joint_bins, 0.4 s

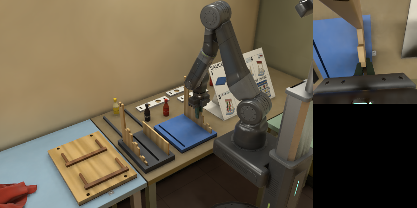R joints -17 37 118 2 26 15, 379 32 901, -3 0 -100, 0 -100 0, 8. Torso joints 521. Base. Camera -659 986 1844, 71 -47 -53, -56 -83 -3

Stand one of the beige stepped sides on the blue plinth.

127 132 134 126 114 131 0 128 128 128 128
